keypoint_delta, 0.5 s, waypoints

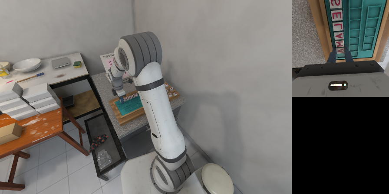R -179 573 524, 0 100 0, 52 0 -85, 25. Base. Head -17 46. Camera 637, 0 72 70, 100 0 0

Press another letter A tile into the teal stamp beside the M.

R500501500492500513508501487 B500500500
